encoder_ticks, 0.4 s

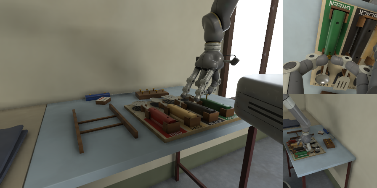R joints -2 21 9 126 -11 40 -125, 470 83 72, -3 5 -100, -56 82 5, 4, tips 0 -16 158, 30 111 168, 0 12 160, -30 111 168. Torso joints 719. Camera -166 371 248, 97 -2 -26, -3 -100 -2
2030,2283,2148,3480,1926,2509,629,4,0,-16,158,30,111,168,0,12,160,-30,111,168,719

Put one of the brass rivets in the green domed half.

2028,2291,2148,3483,1927,2495,636,0,0,-13,157,30,111,168,0,10,160,-30,110,167,719
